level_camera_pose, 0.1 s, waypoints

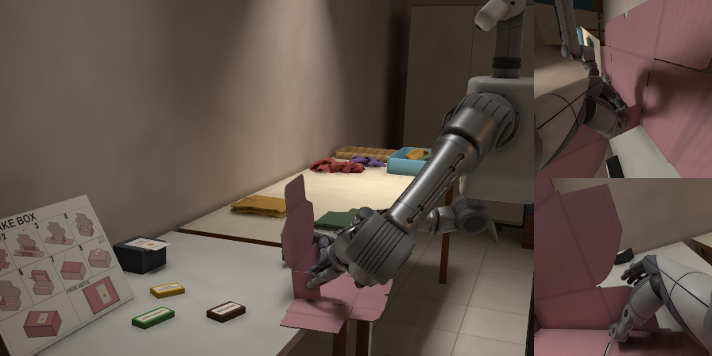R 117 614 1856, -48 45 -75, -88 -27 40, 91, tips 10 -4 132, 25 104 136, 6 104 135, -12 105 132. L 127 597 1598, -71 65 27, -45 -12 -89, 0, tips 18 -46 132, 24 -60 134, 6 -58 133, -12 -56 130. Base. Camera 1429, 0 19 98, 100 -2 0
R529654714452545425412473540091t500500500i500500500m500500500r500500500 L532649649429565527455488411000t500500500i500500500m500500500r500500500 B500500500

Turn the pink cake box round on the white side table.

R529656714451546426413469539101t499490498r500499500 L525650652428563529453486413000t504469483i496523489m500504498
